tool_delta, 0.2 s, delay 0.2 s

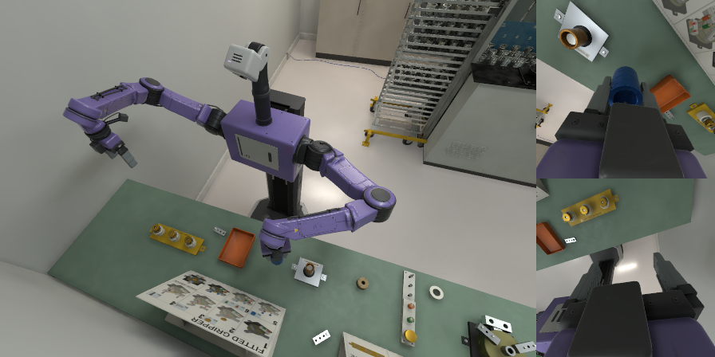R -577 632 567, 0 100 0, -89 0 47, 94. L -27 869 278, 0 100 0, -99 0 -16, 50. Base. Camera 1021, -5 81 58, 100 7 0

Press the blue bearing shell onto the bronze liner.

R500500500 L515461500500500500490 B500500500
